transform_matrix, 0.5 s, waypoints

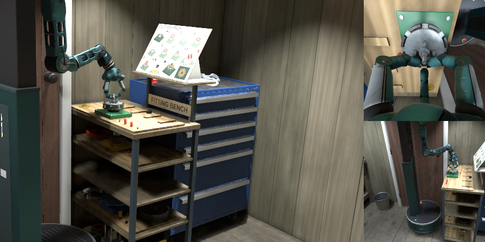R 412 -2 938, 0 0 -100, -80 60 0, 19, tips 0 -18 136, 15 9 137, -15 9 137. Base. Camera -1072 -1739 1395, 74 63 -24, 66 -75 6
matrix: -0.595 -0.804 0.001 0.412 -0.804 0.595 -0.004 -0.002 0.003 -0.003 -1.000 0.938; gripper: 0.019; thumb: 0.000 -0.018 0.136; index: 0.015 0.009 0.137; middle: -0.015 0.009 0.137
base: 0.000 0.000 0.000

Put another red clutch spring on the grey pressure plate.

matrix: -0.595 -0.804 0.004 0.410 -0.804 0.595 0.004 -0.007 -0.006 0.000 -1.000 0.965; gripper: 0.029; thumb: 0.000 -0.023 0.136; index: 0.020 0.011 0.136; middle: -0.019 0.012 0.136
